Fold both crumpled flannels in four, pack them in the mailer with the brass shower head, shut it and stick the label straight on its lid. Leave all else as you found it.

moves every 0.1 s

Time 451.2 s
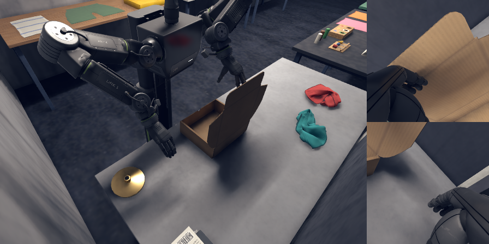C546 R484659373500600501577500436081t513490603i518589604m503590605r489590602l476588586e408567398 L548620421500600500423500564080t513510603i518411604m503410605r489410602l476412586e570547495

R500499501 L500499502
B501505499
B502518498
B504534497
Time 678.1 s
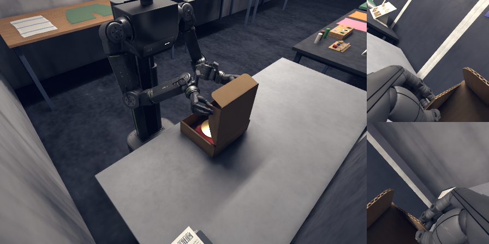C546 R530637401584514448447500415008t514529604i520550607m507549605r491536547l482536543e439663453 L571637439544514411410500456011t513472604i518448605m504449605r490451601l477442592e526664534

R498500507501486501500t500495501i500508497m500505499 L495500504501513501500t500504501i499494499m500494500
R496500507501482502500t499493500i500511496m499509499r500499503l501498504 L495500505502517501500t500506501i500493499m500492500r500493501l500496500
R494500507501479502500t499495500i499507497m498505499r500500503l500499503 L494501507503520501500t500506500i500494499m500493499r500494500l500496500e524494531
R492501508501478503500t499494500i499505500m498507499r500500503l501498503 L494502509503522500500t500506500i500494499m500493499r500493500l500496500
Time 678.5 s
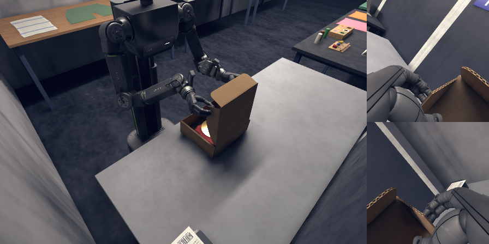C546 R529638404592517465464500407029t513521604i520562602m506562605r491535552l482534547e432664450 L569638440527517405404500473028t513479604i517438604m504439605r490442602l477438592e531663541

R490503508501477503500t500495500i500501502m497505499r500500503l501499503e459490473 L493503511503523500500t500505500i500496500m500494500r500493500l500497500
R489504509501477504500t500497500i500498502 L493504513503524500500m500499500r499494500l500499500
R487505509500476504500t500498500i500498501m498500500r500500502 L492505514504524500500t500503500m500501501r500498500l500499500
R486506510500476504500i500497501m501498501l500500501 L492506515504523500500m500503501
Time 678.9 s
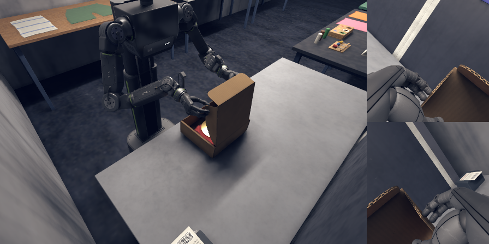C546 R526639407597521489489500401036t513517604i520565605m504565604r492535555l482533550e418660441 L566639444501520402400501499036t513483605i518433605m504434605r490436602l477436592e540659554

R484508511500477504500t500499500i500496501r500499501 L491508517504523500500i500503500r500501500
R483510512500478504500m501498501 L490510519504522500500m500504500r500501500
R482512513500478505500i499495500 L489512520505522499500i500504500m500504499
R481513514500478505500i499494499e460466476 L488513521505521499500m500504499e527463536
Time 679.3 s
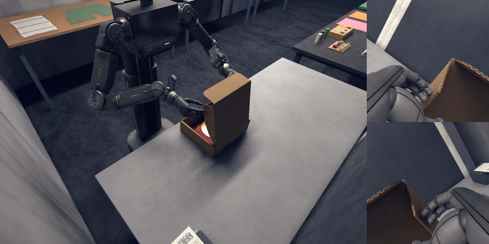C546 R520643411596525513514500401035t513516604i520564606m505563605r492534555l482533550e404653434 L562643449478525406403501523035t513484604i518435605m504438605r490437602l477435592e548651567

R484511512500482504500i499494499e468469479 L491511518504518499500i500504500
R489507508 L494507512i500505501m500499500
Ri500501500 Li500501500
Ri500503500
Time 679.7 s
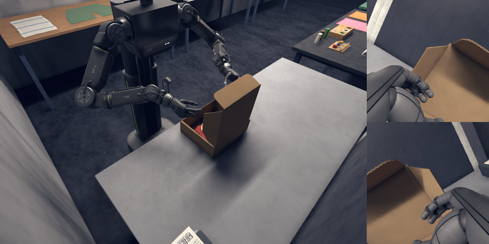C546 R517645414593528525526500403033t513516604i520560605m505563605r492534555l482533550e396645429 L560645453466528410406500535033t513484604i518439605m504438605r490437602l477435592e554642575

Li500499500
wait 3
L499499501
R499499501
hold
hold
R496497493499507498500 L508497502499494500500
R494494485499514497500 L516494504497487500500t500499500i500501500r500501500l500501500
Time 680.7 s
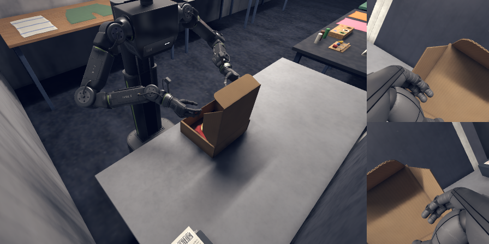C546 R517645414593528525526500403034t513516604i520562605m505563605r492534555l482533550e396645429 L560645453466528410406500535034t513484604i518438605m504437605r490437602l477435592e554642575

R493492478500520495500t500505500i500497500m500497500l500500499 L524492505495482500500m500501500
R492492476500522494500t500501500i500499500m500499500l500499500 L527492505494479500500m499500500r500501500
R492492475500523494500t500505499i500497499m500497499l500500499e518525524 L528492505494478501500m500501500
R492492474500524494500t500499500i501500500m501500500l500500501e521524524 L528492505494478501500m500500501r500501500l500501500
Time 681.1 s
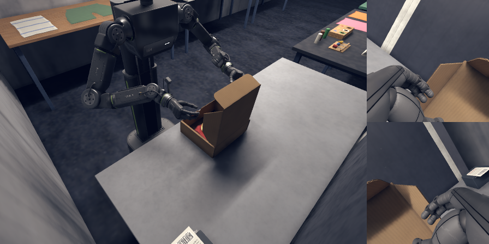C546 R515643407597523506506499400030t513519604i520561605m505561605r492534555l482532550e399653436 L568643454484523404402501517032t513483604i518439605m503438605r490438602l477436592e547650573

R493492475500524494500i500501500e526522523 L528492504494478501500t500499500m500501500
R495492476500524494500e530522522 L526493503495478500500i500501500m500502500r500501500l500501500
R499493478500523495500t500504500i500498500m499498500l500500499 L523493498495479500500t500495499i500503499m500502499r500501500
R505494480499521496500t500501500i500498500m499498500l501500500 L520493493496480500500t500498500i500502500m500502500r500502500l500502500
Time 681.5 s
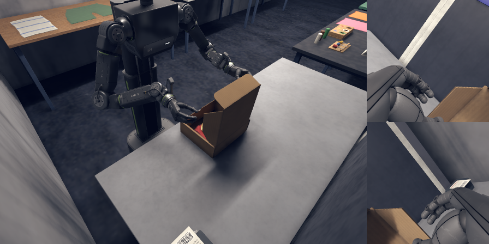C546 R513640397596517478478499403029t513519604i520561605m506560605r492534555l482533550e408660443 L578640455509517402400501491029t513481604i518440605m503439605r490439602l477437592e540657566

R515495484499518497500t500503500i500499500 L515495483496483500500t500497500m500501500
R525497488500516498500t500508499i499496500m500495499r500500498l500500498 L509497474498485500500t500492499i500504500m500502500r500502500l500503500e485512451
R533499492500514499500t499500500i500500501m500499500r500501500l500500499 L503498466499487500500t500499500i500501500m500501500e486508446
R536499494500512499500t500505499i500497499m500497499r500500499 L500498464499488500500t500494499i500504500m500503500r500501500e487504446
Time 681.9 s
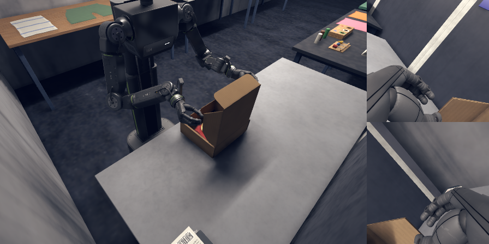C546 R520639391591514460460500409020t513525604i519558605m505556605r492534554l482533549e423663448 L583639448527514405404500473021t513476604i518443605m503441605r490441602l477440592e535662552

R527499497500508500500t500496501i501500500m500501501r500500501l500500501 L498498472t500503501i500499500m500501500
R515498499 Li500499500
hold
Rt500502500i500498500m500497500 Lt500498500i500503500m500503500r500502500l500503500
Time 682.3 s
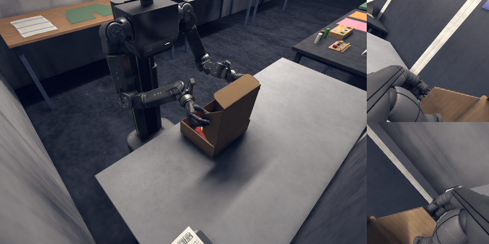C546 R527639390587514454453500412024t513521605i520558605m505557606r492534555l482533550e433663449 L583639441533513407406500466023t513478605i518442605m503442605r490442602l477440592e533662542

Rt500506500i500495500m500494500 Lt500495500i500505500m500505500r500505500l500505500
Ri500495500 Lt500495500m500505500
Rt500505500i500495500m500494500 Lt500495500i500505500m500505500r500505500l500505500
Rt500505500i500495500m500494500 Lt500495500i500505500m500505500r500505500l500505500
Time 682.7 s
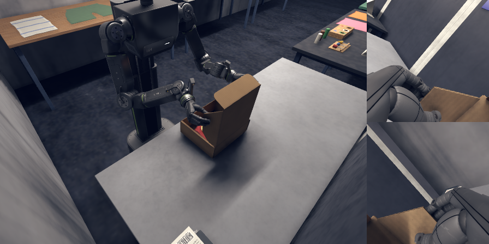C546 R527639390587514454453500412013t513527605i520553605m505552606r492534555l482533550e433663449 L583639441533513407406500466014t513473605i518447605m503447605r490446602l477445592e533662542

Rt500505500i500495500m500494500 Lt500495500i500505500m500505500r500505500l500505500
Rt500505500i499494500m500494500 Lt500495500i500505500m500505500r500505500l500505500
Rt500505500i499494500m500495500 Lt500495500i500505500m500505500r500505500l500505500
Rt500505500i500494500m500499499 Lt500500499i500505500m500505500r500505500l500500499
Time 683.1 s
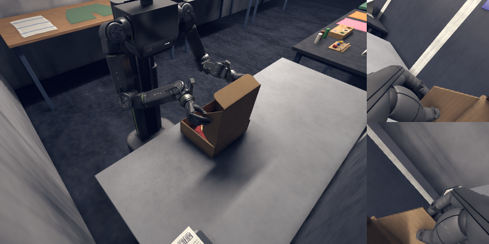C546 R526639390587514454453500412001t513532605i520546606m505546607r492534555l482533550e433663449 L583639441533513407406500467002t513469605i518454606m503454605r490453602l477451592e533662542

Rt500506497i499497498m500495497 Lt500494498i500502499m500501499r500506500l500502499
Rt501513494i498495497m499492495r500500498l500500498 Lt501487495i500504497m500501498r500503499
Rt502519492i498493496m499490495l501500498 Lt502480493i499506497m500502498r500503499l500500501
Rr500500497 Lt502479492i499506497m500503498r501503498
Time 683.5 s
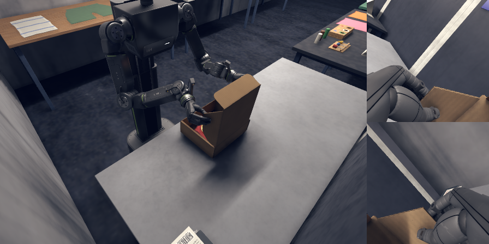C546 R527639390588514454453500412000t512533604i519544605m505545606r492534554l482533548e433663449 L583639441533513407406500467000t513468605i518457604m503455605r489455603l477451592e533662542

Rt502517493l501501498 Lt502481492l501502500
Rm500490495r500500498 Li500507497r501505498l501504499
Rr500500498l500500498 Lt502482493r500504498
hold
Rr500500498l500500498 Lm501503499
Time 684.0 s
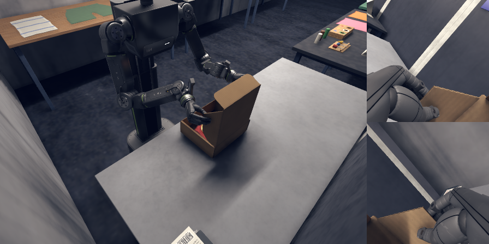C546 R527639390588514454453500412000t513534604i520544605m506545606r492534550l482533545e433663449 L583639441533513407406500467000t513468605i518457604m503455604r489455602l477452592e533662542

hold
Rr500500498l500501498
hold
R500499504500503500500 L496500500500496500500
R502500509500508500500t502517493r500501499l500501499 L491500499500489501500
R504500515500511500500 L484500498500484501500
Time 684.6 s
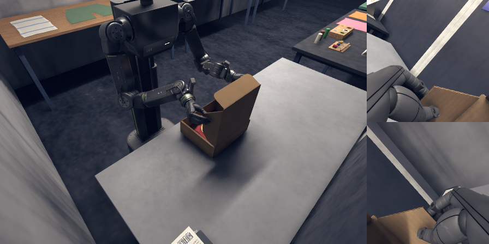C546 R527639390586514451451500413000t513534604i520544605m506545606r492534548l482534543e434663450 L583639441536513408407500464000t513468605i518457604m504455605r489455602l477452592e531663540

R505501520500511499500 L478500498500484501500
R504502524500509499500 L474502499500488500500
R502505527t502516493r500501499e506504516 L472505501
R498508529 L472508505
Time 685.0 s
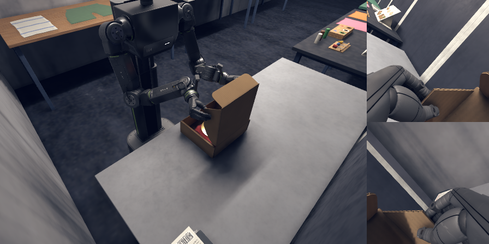C546 R528640397581514442442500419000t513534604i520545605m506545606r492535547l482535543e440665457 L576640440549514414413500450000t513466604i518456605m504455605r489455602l478454591e522665534

R494510529 L473510509e486506509
R490513527 L474513513t501484493r501504498l499500500e488507515
R487515525 L477515515
R486518524500498501500 L479517517
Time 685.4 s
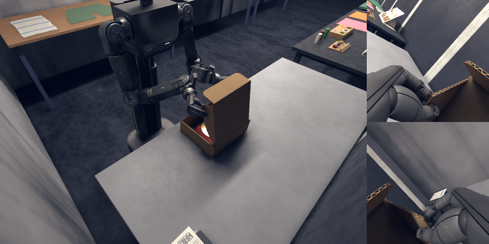C546 R525643405580513441441500419000t514534604i520546605m507546606r492535547l482535543e436667461 L568643444550514415414500449000t514466604i518455605m504454605r489456602l477454591e518667538

R485520522500497501500m498488493r499501500 L481519518500502501500
R485521520501496501500 L482521518501504501500
R485523519501495501500 L484523517501505501500t500485494i499508497m500505497r501502499
R486524518501494502500 L486524517502505501500
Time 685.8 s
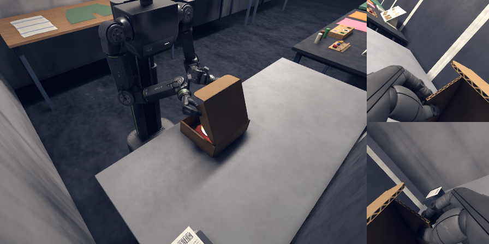C546 R519649411581514443443500418000t514534604i521546605m508546607r491536547l482535543e428669465 L562650450548514414413500451000t514465604i518454605m504454605r490456602l477454591e514669546

R486525516501494502500m496486492e471502503 L487525516502506501500t500486494i499510496m500506497r500502499
R487527513502494502500 L489526516502506501500e501499529
R487527511502494502500e472500504 L491527516502506501500
R489524509502494502500m501490495e477500508 L493523513502505501500
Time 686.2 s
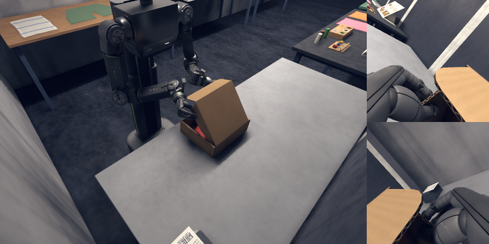C546 R515656415583515447446500416000t514534604i521546605m502544605r491536547l482535543e419669467 L559656454544515412411500455000t513466604i518454605m503454605r490457601l477454591e514669555

L495515508
hold
hold
L499501501
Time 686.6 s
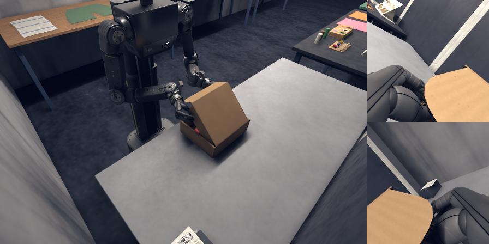C546 R513661416585517450450500414000t514534604i521546605m503545606r491536547l482535543e416669469 L558661457542517411409500458000t513466604i518454605m503454605r489456602l477454591e514669559

L499501501500501501500
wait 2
L499500500t501489496i499508497m500504498
Lt500496499i500503499m500501499r500501500
Rt500516493i497490496m502489494 Lt500501500i500499500m500499500r500499500
Lt500501500m500499500l500498500
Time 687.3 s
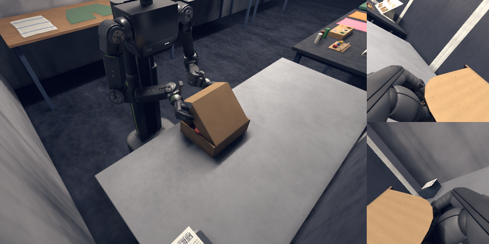C546 R513661416585517450450500414000t513534604i520546605m505545606r491536547l482535543e416669469 L558661457541517410409500458001t513467604i518453605m503453605r489455602l477454591e514669559

Lt500502500i500498500m500498500r500498500l500497500
Lt500502500i500498500m500498500r500497500l500497500
Ri498492497m496489494 Lt500506500i500495500m500494500r500492500l500494500
Lt500507500i499493500m500492500r500494500l500493500
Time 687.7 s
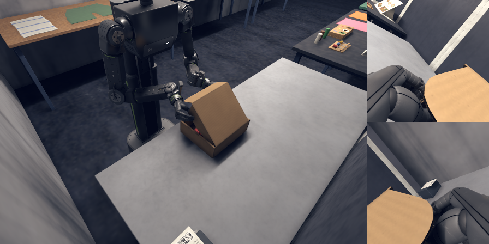C546 R513661416585517450450500414000t513534604i519546605m506545606r491536547l482535543e416669469 L557662457541517410409500459010t513471604i518448605m503448605r489449602l477449591e514669559

Li499493500m501493500r500494500l500493500
Li499496500m501497500
L498500503i500501500m500501500
L491501513t500501500
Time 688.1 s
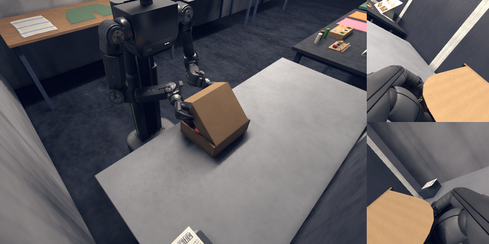C546 R513661416585517450450500414000t513534604i519546605m503545606r491536547l482535543e416669469 L557662457541517410409500459019t513475604i517444605m504444605r489445602l477443591e514669559

L483502524500501500500t500501500i500501500m500501500r500499500
L481501532502503500500
L485500534503505500500t500503500i500498500m500498500r500498500l500498500e502491540
L497497532507510501500
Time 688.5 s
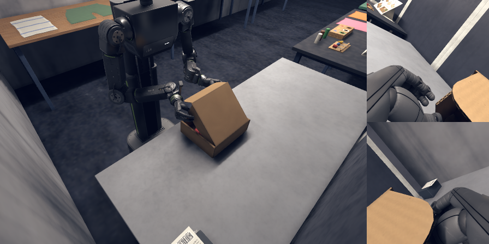C546 R513661416585517451450500414000t513534604i519546605m503545606r491536547l482535543e416669468 L552662466537519409408500462020t513477604i518444605m503444605r489444602l477442591e512668568

L509494528509514502500t500503500i500498500m500497500r500497500l500497500
L517491526512518502500t500502500i500498500
L519489523512519502500t500502500i500498500m500498500r500497500l500497500
L518487520513520502500t500503500i500497500m500498500
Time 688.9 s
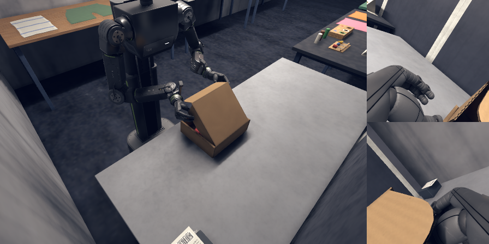C546 R513661416585517451450500413000t513534604i519546605m503545606r491536547l482535543e416669468 L556660474519532407402502480026t513480604i518441605m503441605r489441602l477439591e524659582

L516485517514520501500m500498500r500498500l500498500
L513483513514519500500t500503500i500497500m500497500r500497500l500497500e558447524
Rt500516493i499491496 L510481509514519499500
L508479504515518498500t500504500i500496500m500496500r500496500l500496500
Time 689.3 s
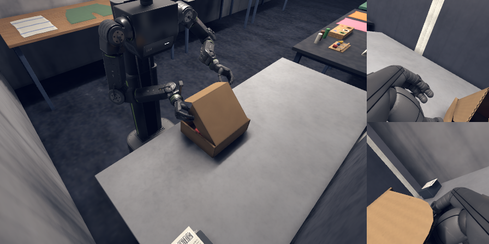C546 R513661416585517451450500413000t513534604i519546605m503545606r491536547l482535543e416669468 L559656478502544410400503499031t513483604i518438605m503439605r489438602l477436591e541644591

L506477500515519497500t500502500i500498500m500498500r500498500l500498500
L503475496515518496500t500505500i500496500m500496500r500496500l500496500
L501474494515518496500t500502500i500498500m500498500r500498500l500498500
L499473492515518495500t500505500i500495500m500495500r500495500l500495500
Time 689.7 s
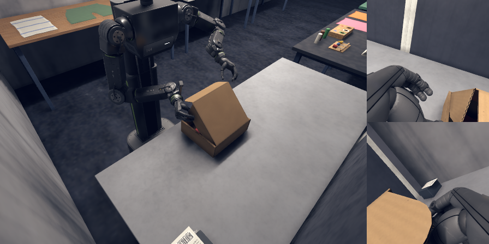C546 R513661416585517451450500413000t512533604i520545605m503545605r491536547l482535543e416669468 L561648477485560422403505522040t512487604i518434605m503434605r489434602l477432592e555628591

L498472490515518495500t500502500i500498500m500498500r500498500l500498500
L496473488515518495500t500506500i500495500m500495500r500495500l500498500
L494474485514518495500t500502500i500498500m500498500r500498500l500499500
L490476481514518495500t500506500i500495500m500494500r500495500l500497501
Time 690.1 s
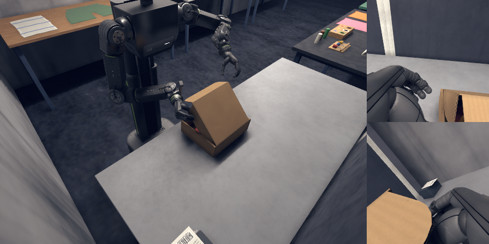C546 R513661416585517451450500413000t512533604i520545605m503545605r491536547l482535543e416669468 L560640474475573437409505542048t512491604i518430605m503430605r489429602l477429592e562621586

L486479477514518495500t500502500i500498500m500498500r500498500l500497500
L480482470514517495500t500506500i500495500m500495500r500495500l500497500
L473485463513517495500t500502500i500498500m500498500r500498500l500498499e516507434
L466487455513517495500t500506500i500494500m500495500r500494500l500494498e518496426
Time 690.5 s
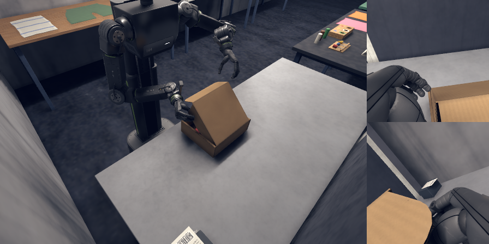C546 R513661416585517451450500413000t512533604i520545605m503545605r491536547l482535543e416669468 L553635464468583454419501559058t512496605i518426605m503425605r489425602l477426592e567624570

L462490451513516495500t501503500i500497500m500497500r500497500e517483422
L462493451512515495500t501505500i500495500m500495500r500495500l499494498e513475425
L464496455511513495500t500503500l499496498e507473431
L472503465508510496500e503476449
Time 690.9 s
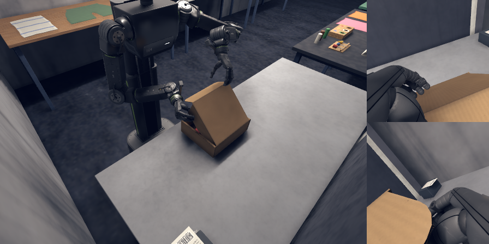C546 R513661416585517451450500413000t512533604i520545605m503545605r491536547l482535543e416669469 L542634449467590472430496571068t513501605i518420606m503420605r489420602l477420590e572618546

L481509476505506498500t500499500i500501500m500500499r501500500l500499500e502481469
L488516487502503499500t500499500i500501500m500501500e501485484
L493519493t500499500i500501500r500501500l500499500e502489494
L495522496t500496500i500501500m500502500r500501500e502492498
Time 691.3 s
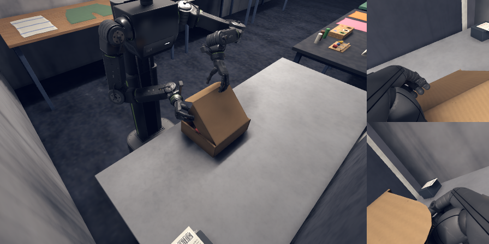C546 R513661416585517451450500413000t512533604i520545605m503545605r491536547l482535543e415669469 L538639444467591476433495574066t513500605i518421606m503421605r490420602l477420590e573612538

L496521498t500499500m500501500e502493500
L497515499e501496500
L498508500t500502500e500497499
Lt500501500
